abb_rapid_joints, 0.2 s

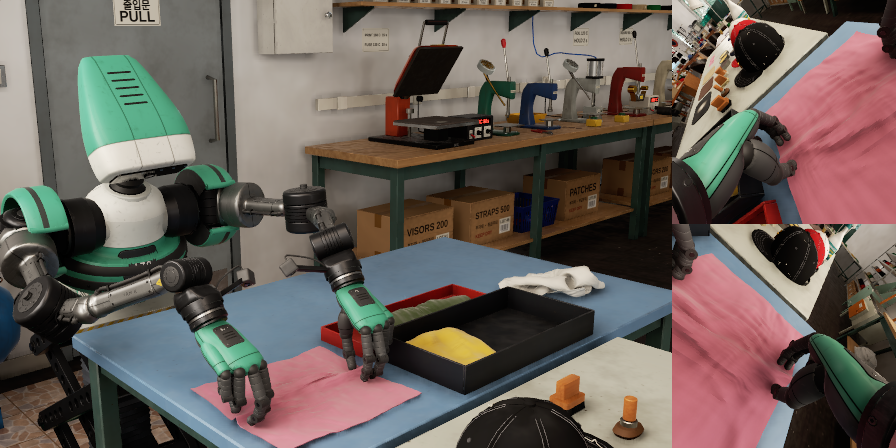R joints 91 16 -41 57 37 -77 17, 777 -144 15, 0 1 -100, 99 12 0, 30, tips 15 25 124, 23 70 125, 6 70 125, -10 40 66, -21 40 59. L joints 115 17 -93 53 75 -60 35, 778 85 15, 0 -2 -100, -100 9 0, 31, tips 15 -25 124, 24 -71 125, 7 -70 125, -10 -40 66, -21 -39 59. Torso joints 97. Base. Camera 1678 -725 555, -74 63 -23, 65 76 -1
T_ROB_R: MoveAbsJ [90.9,15.6,-40.7,57.1,37.3,-77.0,16.8], vmax, fine, tool0;
T_ROB_R: g_MoveTo 30.2;
T_ROB_R: Set_thumb [15.1,24.6,124.3];
T_ROB_R: Set_index [23.4,69.8,125.3];
T_ROB_R: Set_middle [6.4,70.0,125.3];
T_ROB_R: Set_ring [-10.0,40.0,65.9];
T_ROB_R: Set_little [-21.4,39.6,59.0];
T_ROB_L: MoveAbsJ [114.7,17.1,-92.7,52.5,74.9,-59.8,35.4], vmax, fine, tool0;
T_ROB_L: g_MoveTo 30.5;
T_ROB_L: Set_thumb [14.8,-24.6,124.0];
T_ROB_L: Set_index [23.5,-70.7,125.0];
T_ROB_L: Set_middle [6.5,-69.6,124.7];
T_ROB_L: Set_ring [-9.8,-40.3,65.5];
T_ROB_L: Set_little [-21.5,-38.8,59.2];
Set_torso [97.2];
Set_base [0.0,0.0,0.0];

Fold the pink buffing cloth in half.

T_ROB_R: MoveAbsJ [90.8,15.5,-40.8,56.6,37.2,-76.7,16.6], vmax, fine, tool0;
T_ROB_R: g_MoveTo 10.9;
T_ROB_R: Set_thumb [16.1,38.8,120.8];
T_ROB_R: Set_index [22.4,61.5,123.2];
T_ROB_R: Set_middle [6.4,63.3,123.1];
T_ROB_R: Set_ring [-10.0,40.0,62.9];
T_ROB_R: Set_little [-20.7,39.6,57.4];
T_ROB_L: MoveAbsJ [114.4,16.9,-92.8,52.1,74.9,-59.6,35.3], vmax, fine, tool0;
T_ROB_L: g_MoveTo 12.0;
T_ROB_L: Set_thumb [15.9,-39.3,120.5];
T_ROB_L: Set_index [23.0,-64.6,124.0];
T_ROB_L: Set_middle [6.0,-63.0,122.8];
T_ROB_L: Set_ring [-9.8,-40.4,62.4];
T_ROB_L: Set_little [-20.9,-39.7,58.1];
Set_base [-0.1,0.0,0.0];
